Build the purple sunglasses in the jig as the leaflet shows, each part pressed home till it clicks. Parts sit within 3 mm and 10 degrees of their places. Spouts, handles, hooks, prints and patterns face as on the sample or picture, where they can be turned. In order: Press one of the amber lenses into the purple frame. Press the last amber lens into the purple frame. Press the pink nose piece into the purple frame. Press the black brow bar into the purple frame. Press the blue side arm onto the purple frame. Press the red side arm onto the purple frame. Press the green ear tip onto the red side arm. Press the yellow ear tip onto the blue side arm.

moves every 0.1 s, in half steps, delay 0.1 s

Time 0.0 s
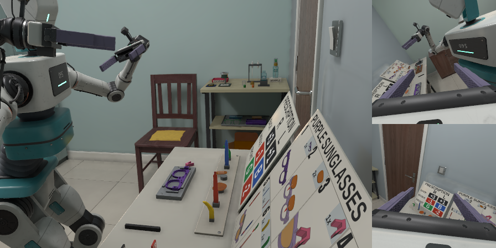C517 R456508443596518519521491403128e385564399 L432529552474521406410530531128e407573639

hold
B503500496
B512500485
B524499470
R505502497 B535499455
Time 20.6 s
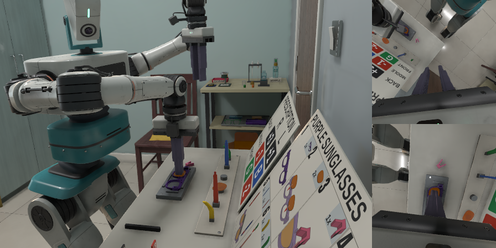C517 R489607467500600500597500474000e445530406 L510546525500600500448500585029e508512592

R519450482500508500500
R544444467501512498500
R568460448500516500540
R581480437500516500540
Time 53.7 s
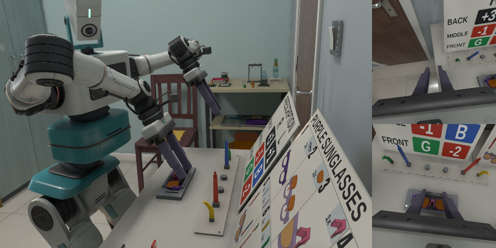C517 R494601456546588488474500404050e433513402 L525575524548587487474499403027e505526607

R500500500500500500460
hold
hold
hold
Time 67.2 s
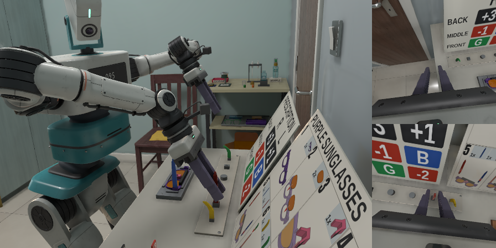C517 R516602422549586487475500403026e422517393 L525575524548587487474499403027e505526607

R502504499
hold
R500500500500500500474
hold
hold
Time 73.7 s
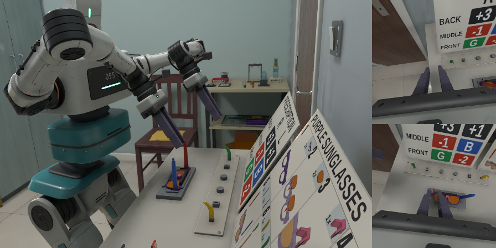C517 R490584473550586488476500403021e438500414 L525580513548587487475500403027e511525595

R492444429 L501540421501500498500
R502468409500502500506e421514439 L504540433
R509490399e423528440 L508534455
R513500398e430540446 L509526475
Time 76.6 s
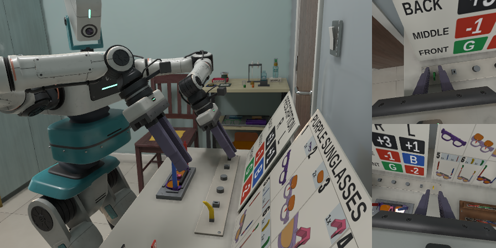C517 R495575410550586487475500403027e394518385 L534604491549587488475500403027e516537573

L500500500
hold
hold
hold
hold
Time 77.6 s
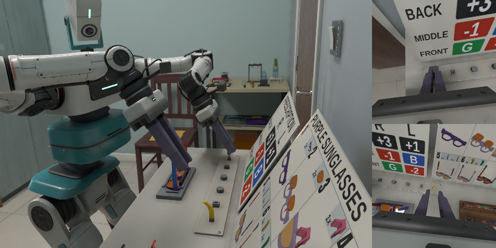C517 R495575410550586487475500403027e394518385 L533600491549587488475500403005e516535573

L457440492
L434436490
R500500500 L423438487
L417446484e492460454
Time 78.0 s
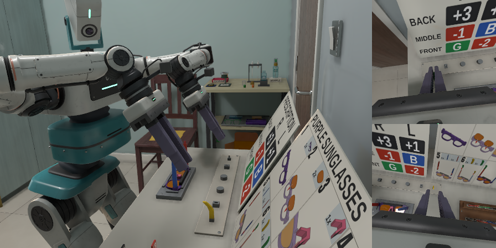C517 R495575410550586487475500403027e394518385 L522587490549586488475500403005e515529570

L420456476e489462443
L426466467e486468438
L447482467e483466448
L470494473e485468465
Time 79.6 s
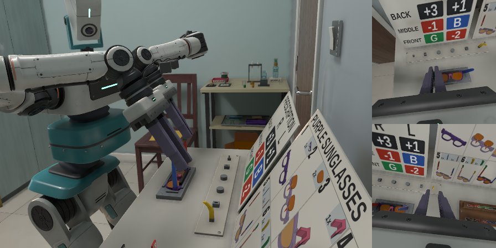C517 R495575410550586487475500403027e394518385 L498580472548587488476500403005e507517543

L500512500
L500514500
L500512500
hold
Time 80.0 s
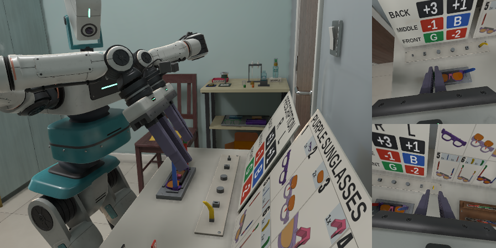C517 R495575410550586487475500403027e394518385 L498582472549587488476500403005e507518542

hold
hold
L500516500
L500526500
L499532502
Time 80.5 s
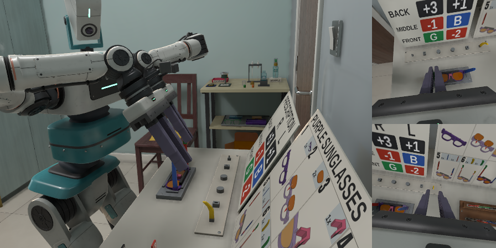C517 R495575410550586487475500403027e394518385 L498583472549586488476500403005e508519542

L499540502
L499542502
L501544502
hold
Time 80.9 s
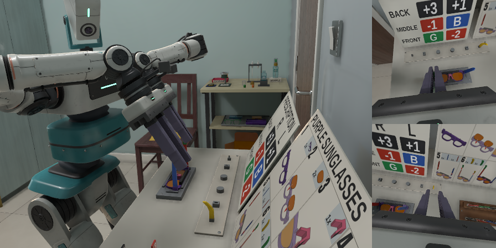C517 R495574411550586487475500403027e394518385 L497583472550586487476499403005e507519542

hold
L501532502
L501522502
L502512501
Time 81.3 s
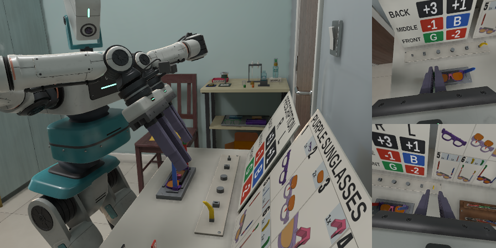C517 R495575411550586487475500403027e394518385 L497583472550586487476499403005e507519542

L502506501501500502517
L502504501
hold
hold
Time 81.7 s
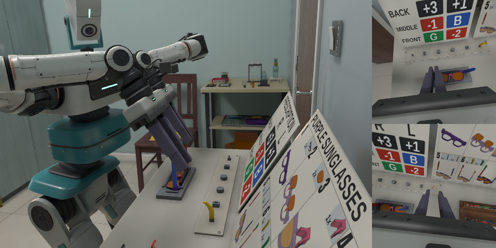C517 R495575410550586487475500403027e394518385 L498583472549586488476500403005e507519542

hold
hold
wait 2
R509520498 L491482504
R520540495 L479462507
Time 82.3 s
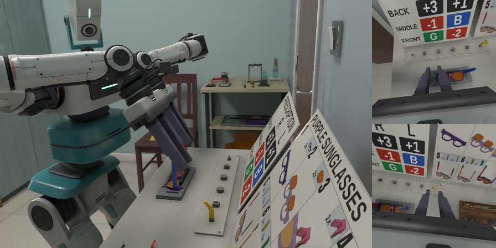C517 R495575410550586487475500403027e394518385 L498583472549587488476500403022e508519542

R531558492 L472446511e487458503
R536566491 L474442520e482438514
R529558493 L502456546e497452547
R520538495 L532480571500500500517
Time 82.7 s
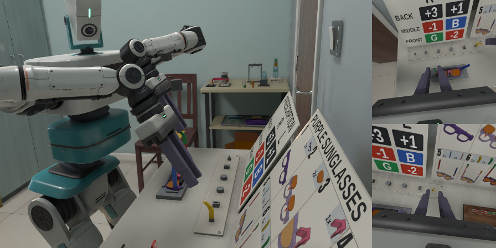C517 R501586409549586487475500403027e400520385 L493573475549586488476500403022e505510543

R513518499 L555506579
L560522570
L546526550
R499500498 L528522533
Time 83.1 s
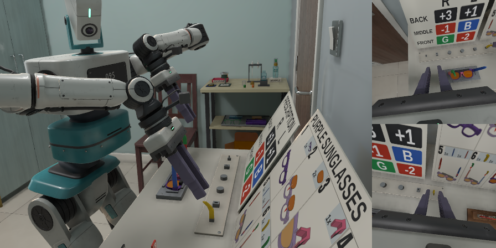C517 R504591409550586487475500403027e403522386 L502572490549586487475499403026e510511562

L515512514
hold
L500500500
hold
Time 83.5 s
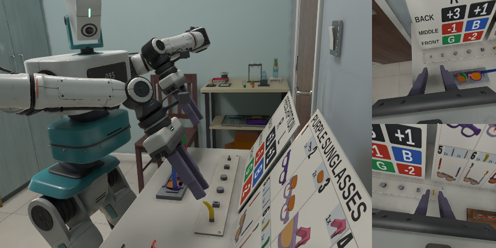C517 R504591408550586487475500403027e403522386 L506575495549586487475500403039e511513568

hold
hold
R509518498500502500500
R519534497
R526546495
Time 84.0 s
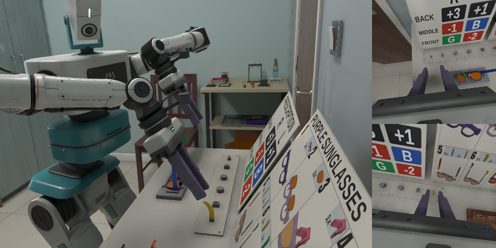C517 R504592408550586487474500403027e404522386 L506575495549586487475500403039e511513568

R527546493
R523540492
R518530495e521504506
R511518499
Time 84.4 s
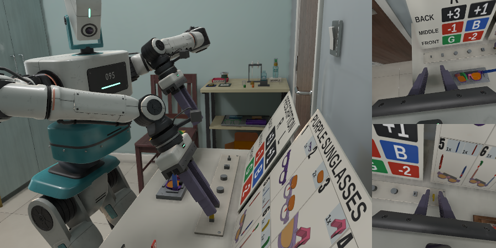C517 R510602407549586487474500403027e410526386 L506575495549586488476500403039e511513568

hold
hold
R498500499500500500473
hold
R500500500
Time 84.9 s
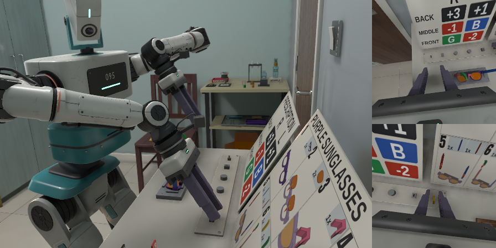C517 R511604406550586487474500403027e411526387 L506575495549586487476500403039e511513568

hold
hold
hold
hold
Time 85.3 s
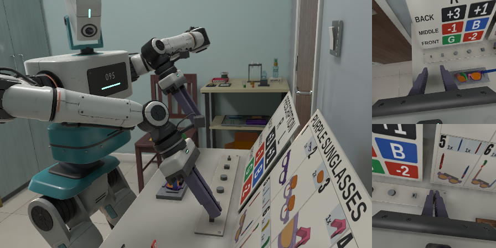C517 R511604406550586487474500403006e411526387 L506575495549586488476500403039e511513568

hold
R500486500
R500472500
R492458506
R482448514
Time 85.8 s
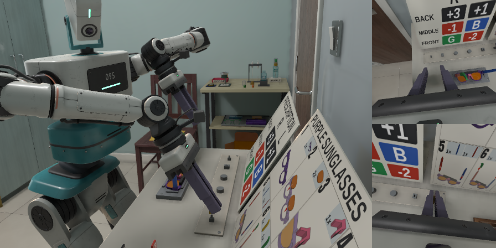C517 R511600407550586487474500403006e411525387 L506575495549586488476500403039e511513568

R465440528
R449436542
R438440551e461474498
R435446555499498502500e465472501
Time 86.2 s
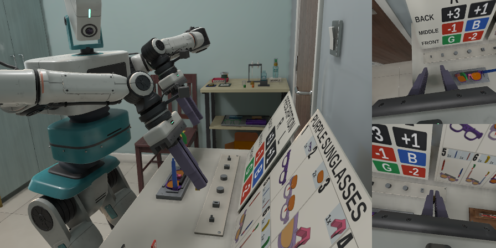C517 R502587414550585486474500403006e405521386 L506575495549586488475500403039e511513568

R442456561
R452468563
R470482556
R486494542
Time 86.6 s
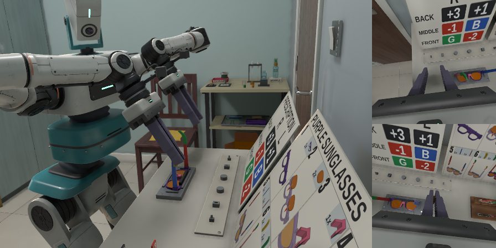C517 R491578427550586486475499403006e400516387 L506575495549586488476500403039e511513568

R496500522
hold
hold
hold
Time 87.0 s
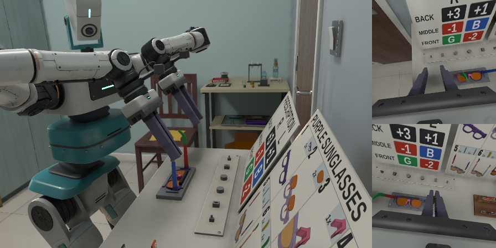C517 R490578431549586487475499403006e402514388 L506575495549586488476500403039e511513568

R500500515
R500500531
R498502545
R497502547502500499500
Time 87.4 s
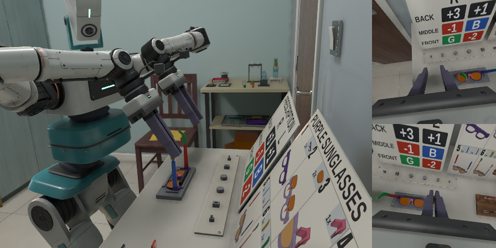C517 R490578435549586487475499403006e405513389 L506575495549586488476500403039e511513568

R499508533
R500512515e511494505
R499514502
R500512500
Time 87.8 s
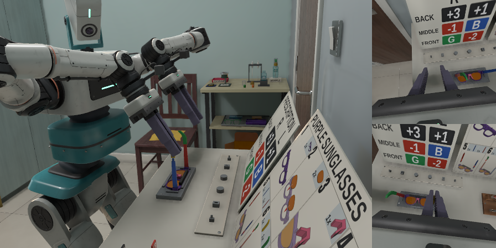C517 R489580441550586487475501403006e410511391 L506575495549586488476500403039e511513568

R500514500
R500514500
R498512499
R498510499
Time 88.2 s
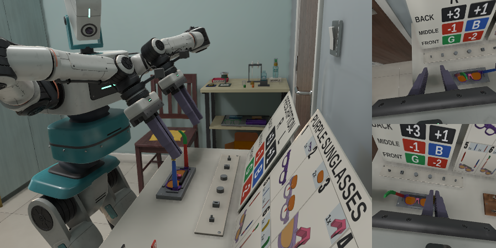C517 R490582441551585488475501403006e410511391 L506575495549586487475500403039e511513568

hold
hold
R500516500
R500526500
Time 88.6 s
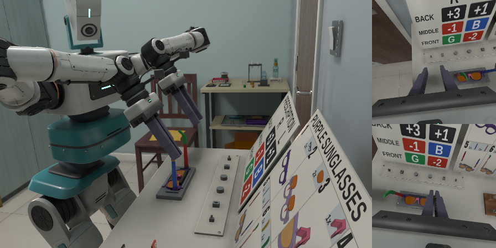C517 R489582441550585488475501403006e410512391 L506575495549586487475500403039e511513568

R498534499
R496542499
hold
R494544498
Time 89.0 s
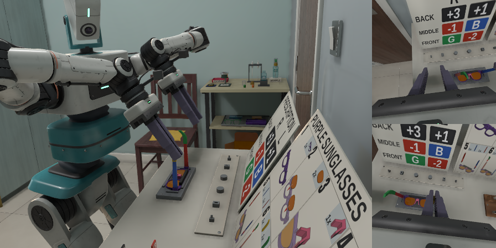C517 R490582441553584487475500403006e411512390 L506575495549586487476500403039e511513568

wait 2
R494546498
R495548496
R495550496
R494550498502500509500
R494550498 L505502497
hold
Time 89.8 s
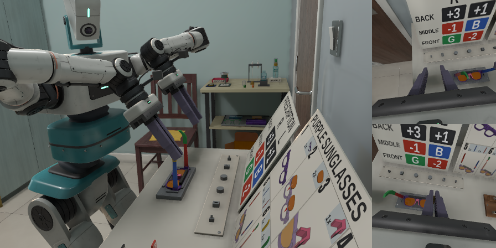C517 R490582441553584487475500403006e411513390 L506575495549586487476500403039e511513568

R494548498
R494538498
R495526496
R497516497
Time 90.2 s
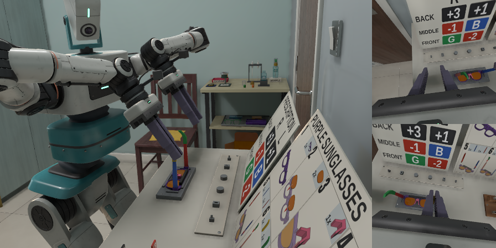C517 R490582441553584486475500403006e411512390 L506575495549586487475500403039e511513568

R498506499503500505517
R498504499
hold
hold
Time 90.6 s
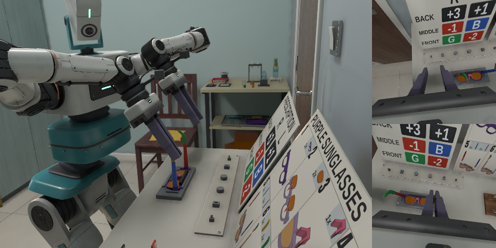C517 R489583441550586488475501403006e410512390 L506575495549586488476500403039e511513568

hold
hold
hold
hold
R491484502e493486504
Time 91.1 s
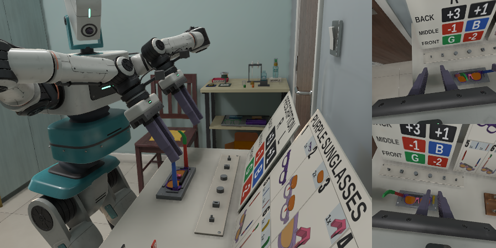C517 R489583441550586488475501403023e411512390 L506575495549586487476500403039e511513568

R482468503
R472452505
R466444503
R457436490498500499500
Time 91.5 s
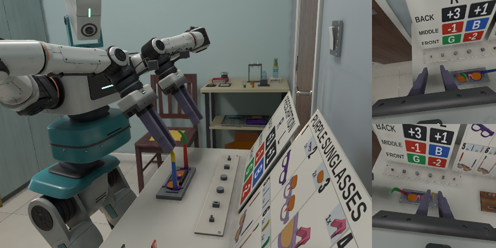C517 R485575442550586488475501403023e407509390 L506575495549586487475500403039e511513568

R450432472498500499537
R451442451
R459460437501500498500
R470478444
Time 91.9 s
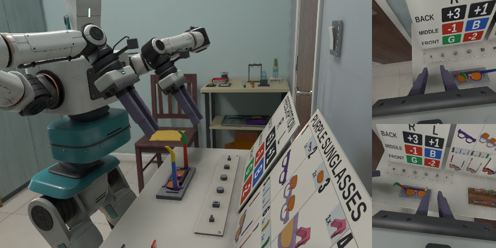C517 R475562434551585487475500403033e392510388 L506575495549586487475500403039e511513568

R480488461
R492494483
hold
R501502498
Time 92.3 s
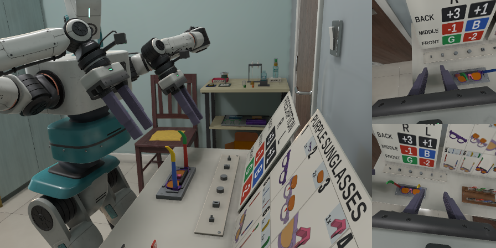C517 R471559427552585488476501403060e382517386 L506575495549586487475500403039e511513568

Re497494503
hold
hold
hold
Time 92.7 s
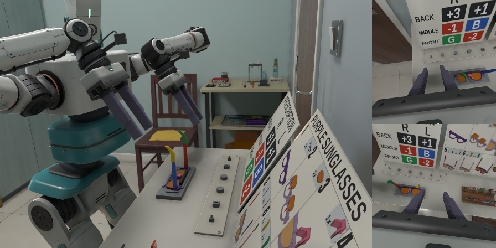C517 R471559427551585487475500403060e382516386 L506575495549586488476500403039e511513568

hold
hold
hold
hold
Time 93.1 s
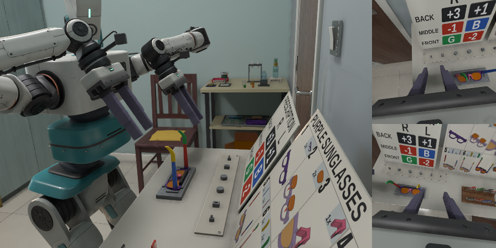C517 R471559427551585487475500403060e382516386 L506575495549586487476500403039e511513568

hold
hold
hold
hold
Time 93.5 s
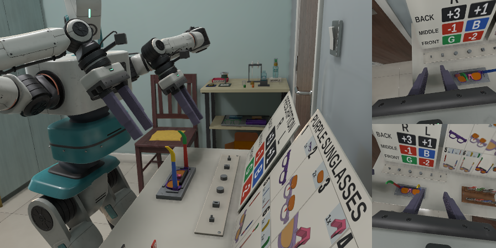C517 R471559427551585487475500403060e382516386 L506575495549586487476500403039e511513568

done
